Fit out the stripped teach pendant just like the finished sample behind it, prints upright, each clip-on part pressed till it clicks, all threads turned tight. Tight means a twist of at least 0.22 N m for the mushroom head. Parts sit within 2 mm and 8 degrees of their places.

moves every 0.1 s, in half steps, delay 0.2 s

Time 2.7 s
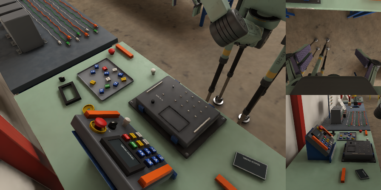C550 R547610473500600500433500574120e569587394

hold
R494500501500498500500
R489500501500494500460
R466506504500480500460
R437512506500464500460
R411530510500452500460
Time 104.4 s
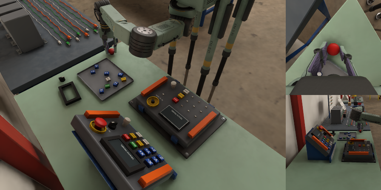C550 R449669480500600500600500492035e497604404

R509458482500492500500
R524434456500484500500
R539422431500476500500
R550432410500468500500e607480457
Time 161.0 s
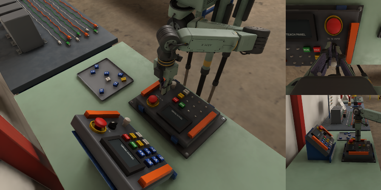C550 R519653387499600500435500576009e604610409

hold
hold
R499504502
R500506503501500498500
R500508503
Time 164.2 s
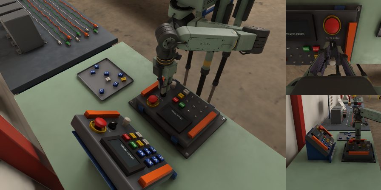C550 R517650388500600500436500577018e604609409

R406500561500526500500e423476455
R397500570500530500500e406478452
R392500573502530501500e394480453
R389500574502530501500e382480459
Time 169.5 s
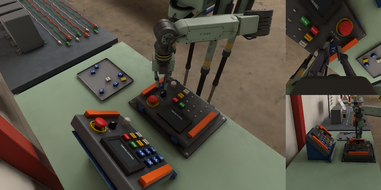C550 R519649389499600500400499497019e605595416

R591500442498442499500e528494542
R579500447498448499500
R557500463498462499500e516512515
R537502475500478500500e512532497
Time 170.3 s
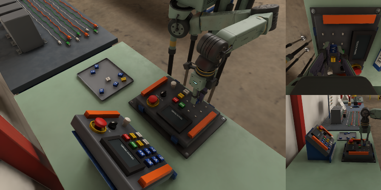C550 R550650369499600500424499435019e618599429

R499520502
R500512500
hold
hold
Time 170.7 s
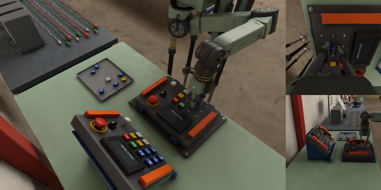C550 R550655369499600499424499435019e618602429

hold
R500504500
R500510500
R500512500
R500512500
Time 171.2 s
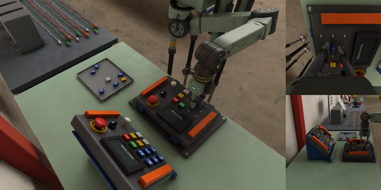C550 R550656369499600499424499435019e619602428

R500512500
R500514500
R501516498
R501518498
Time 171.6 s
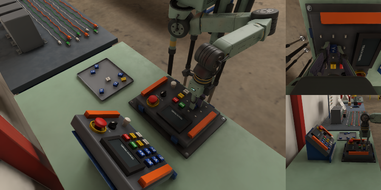C550 R550658369499600499424499435019e619603428

R501518498501500498500
hold
hold
R501506498
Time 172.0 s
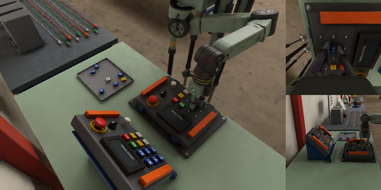C550 R550659370500600500424499435019e619604428

R501498498
R501496498
hold
hold
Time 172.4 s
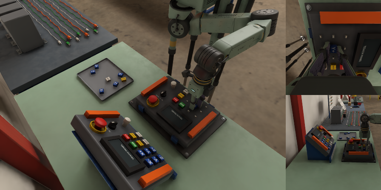C550 R550659370500600500424500435019e619604428

R501498498
R501502498500500500510
R501502498500500500504
hold
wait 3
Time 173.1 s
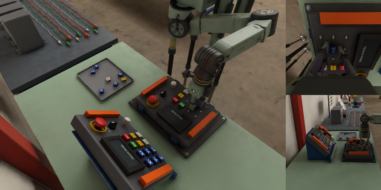C550 R550659369500600500424500435023e619604428

R500482500
R497464500500500500503
R491458505
R483466512500502500500
R457480530500506500500
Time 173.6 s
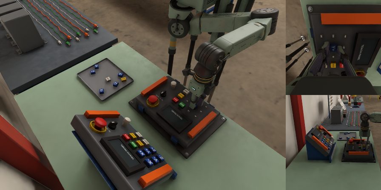C550 R550657369500600500424500435023e618602428

R427492547500510500500
R406500561500512500500
R395500570500512500500
R392500573500514500500e450498443
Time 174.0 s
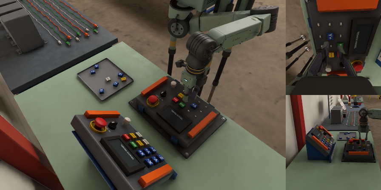C550 R541650375500600500421500438026e615599426

R392500573502514501500e439506435
R388502575502514501500e426494435
R388502575502514501500e413508427
R388500575502514501500e401508428
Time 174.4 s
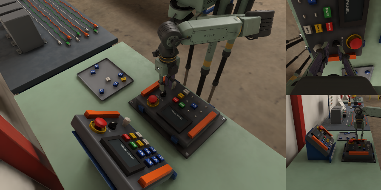C550 R518650391500600500415500447026e604597414

R392500570502514501500e395490443
R392500573500514500500e382502443
R391500572499514502500e373512449
R389500571500514503500
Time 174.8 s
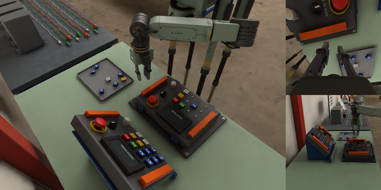C550 R493651407501600500410501456026e583595400

R388500575502514501500e360504475
R389500574502512501500e358516483
R389502574500512503500e360508500
R393500572500514503500
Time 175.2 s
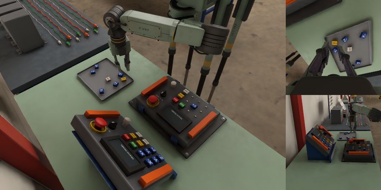C550 R469650423501600500406501466026e553596392

R395498570500514503500
R404504562499512502500
R415510553499510502500
R440530537500508503500
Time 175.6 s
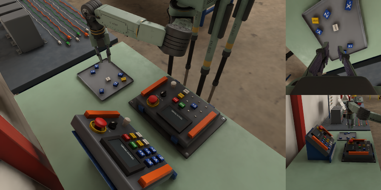C550 R446650439501600500403501475026e523596394

R463550522
R481554508502502501500
R493546502
R500530500
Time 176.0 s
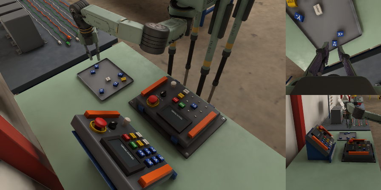C550 R432657448501600500402500481026e507599400

R501516498
hold
R500500500
hold
